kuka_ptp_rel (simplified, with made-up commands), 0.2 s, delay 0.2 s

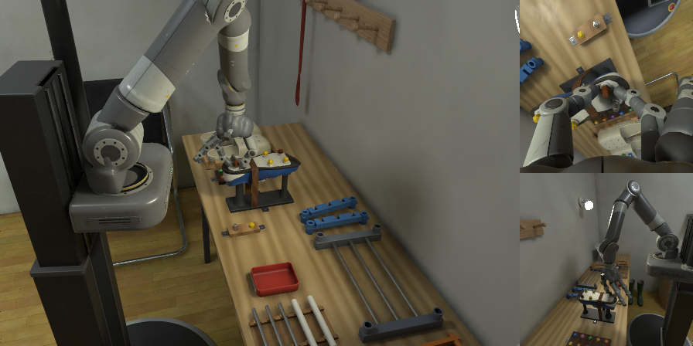R joints -3 35 52 126 -58 47 -85, 342 316 193, 0 0 -100, -94 33 0, 26, tips 0 -26 176, 30 120 161, 0 24 178, -30 120 161. Torso joints 825. Base. Camera 305 -910 937, 8 84 -54, 100 -8 2

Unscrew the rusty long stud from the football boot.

PTP_REL {A1 -0.99, A2 -0.39, A3 -1.18, A4 -0.07, A5 1.09, A6 -0.58, A7 6.04}
GRIP(17.1)
SET_thumb({thumb_x 0.0, thumb_y 2.5, thumb_z -0.1})
SET_middle({middle_x 0.0, middle_y -2.1, middle_z 0.0})
